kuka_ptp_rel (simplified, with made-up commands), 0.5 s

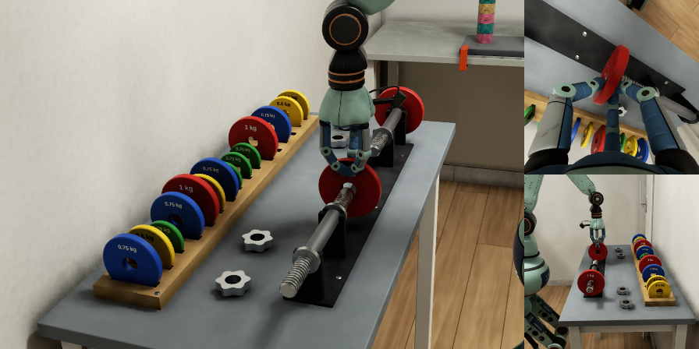R joints -12 6 126 -3 39 -74, 342 72 123, -1 -1 -100, 2 100 -1, 7, tips 0 -20 146, 6 5 145, -4 5 145. Torso joints 245. Base. Camera 50 1155 635, 35 -84 -42, -93 -36 -6

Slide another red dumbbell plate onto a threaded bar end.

PTP_REL {A1 -3.61, A2 0.69, A3 -0.68, A4 -0.84, A5 0.17, A6 4.21}
GRIP(28.4)
